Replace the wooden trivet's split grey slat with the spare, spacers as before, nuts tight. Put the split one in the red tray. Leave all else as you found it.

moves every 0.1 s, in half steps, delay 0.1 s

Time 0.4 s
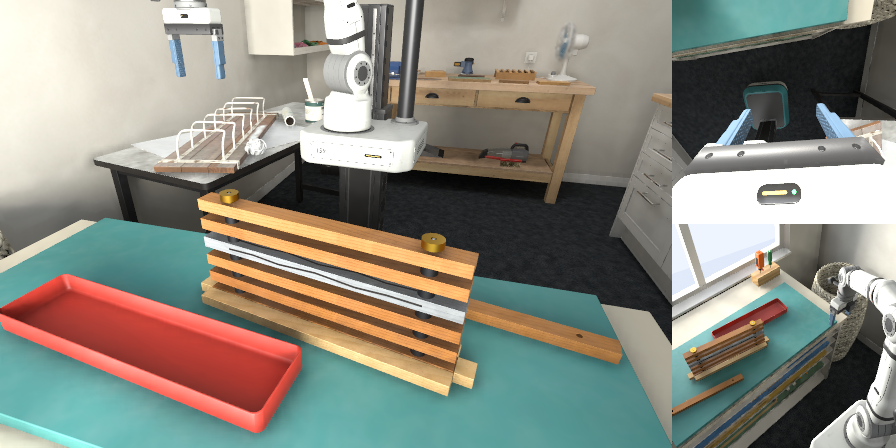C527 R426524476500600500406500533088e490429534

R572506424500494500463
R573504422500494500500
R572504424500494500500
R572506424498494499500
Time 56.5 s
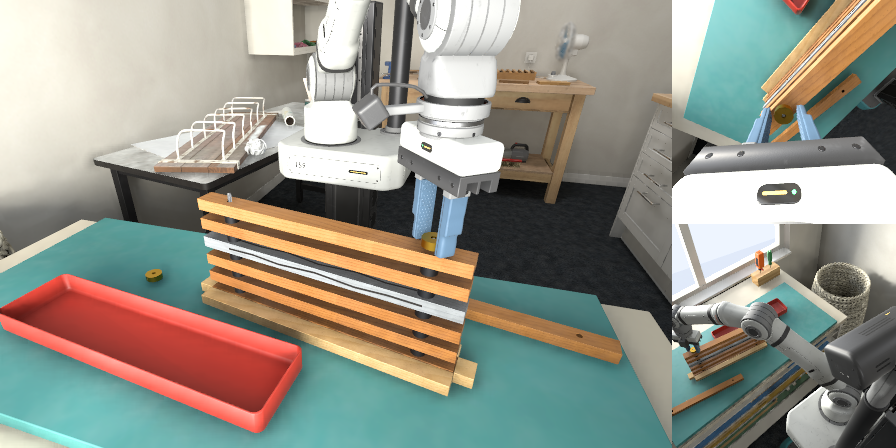C527 R526555350500600500473500596036e510467437

R500500500498612499500
R500498500500612500500
R502500501500604500500
R500500500500566500500
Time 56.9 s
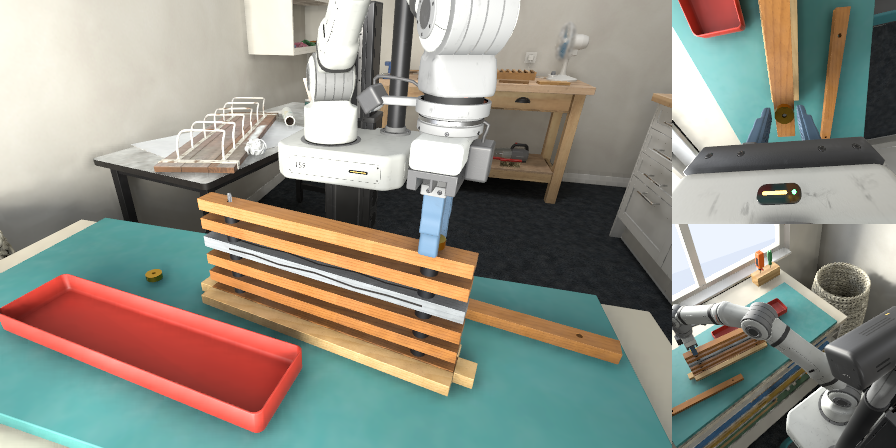C527 R527555350500600500552500585036e510467437

R500498500500526500500
hold
R500500500500500500464
hold
R499500502
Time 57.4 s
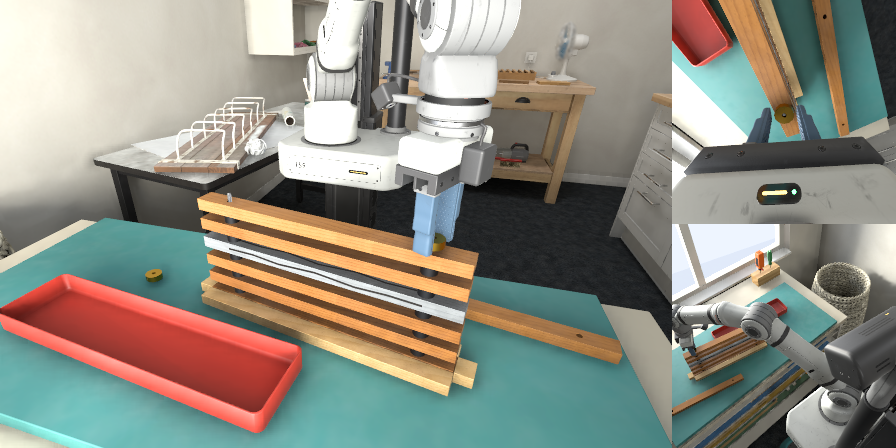C527 R527555350500600500569500573036e510467437

hold
hold
R500500500
hold
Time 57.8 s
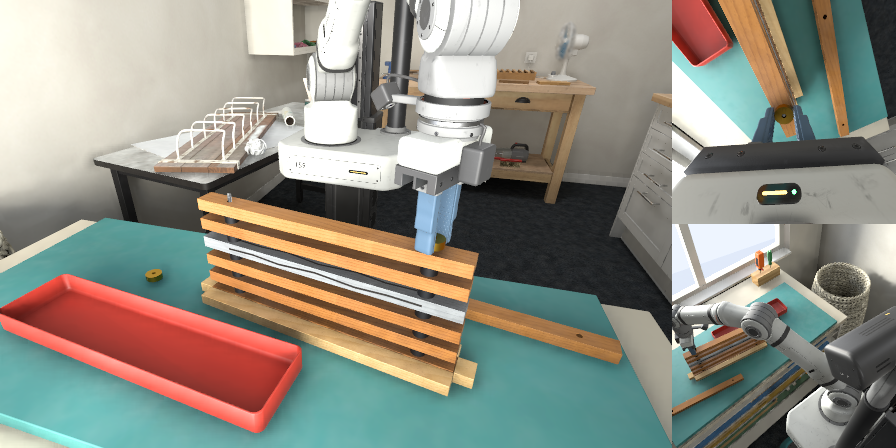C527 R526555350500600500569500573027e510467437

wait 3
R500502500
hold
hold
R500502500500452500500
R500502500500406500500
R500502500500388500500
R500502500500386500500
